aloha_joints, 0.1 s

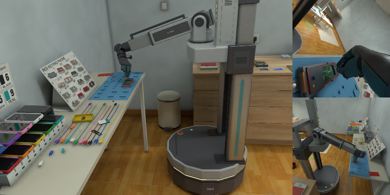R joints 14 72 151 44 -106 -145, 569 3 849, 7 37 -93, -57 77 27, 0, tips 16 44 122, 23 54 121, 6 52 122, -8 29 69, -17 31 61. Torso joints 701. Base. Camera 240 1650 1405, 11 -91 -40, -99 -9 -7
[0.253, 1.260, 0.151, 0.767, -1.846, -2.534, 0.00, 0.016, 0.044, 0.122, 0.023, 0.054, 0.121, 0.006, 0.052, 0.122, -0.008, 0.029, 0.069, -0.017, 0.031, 0.061, 0.701, 0.000, 0.000, 0.000]

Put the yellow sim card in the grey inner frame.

[0.220, 1.243, 0.156, 0.734, -1.881, -2.589, 0.01, 0.016, 0.048, 0.120, 0.023, 0.051, 0.120, 0.006, 0.048, 0.122, -0.008, 0.029, 0.068, -0.016, 0.031, 0.062, 0.701, 0.000, 0.000, 0.000]
